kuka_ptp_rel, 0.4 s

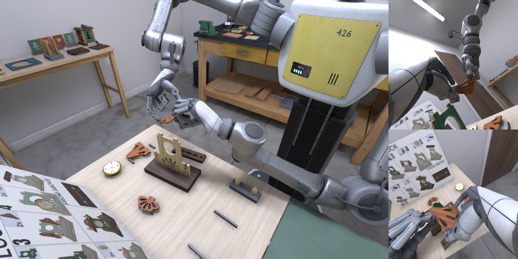R joints 97 88 -112 117 -99 25 -77, 552 -239 180, 5 72 -69, 83 -41 -37, 42, tips 13 13 131, 16 93 131, 7 49 67, -11 47 60. L joints 30 14 -53 100 -46 -8 71, 560 -191 192, 54 -73 -42, -16 40 -90, 0, tips 18 -41 123, 19 -63 124, 7 -47 80, -11 -44 71. Torso joints 744. Base. Camera 817 249 539, -47 -63 -61, -79 62 -2

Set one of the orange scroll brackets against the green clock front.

R: GRIP(26.1)
L: PTP_REL {A1 -0.12, A2 -1.47, A3 0.77, A4 -1.86, A5 -0.28, A6 1.20, A7 -0.58}
L: SET_thumb({thumb_x 0.8, thumb_y -9.2, thumb_z -4.1})
L: SET_index({index_x 1.7, index_y 8.8, index_z -5.2})
L: SET_middle({middle_x 0.1, middle_y 0.4, middle_z -1.9})
L: SET_ring({ring_x -0.2, ring_y -0.8, ring_z -1.6})
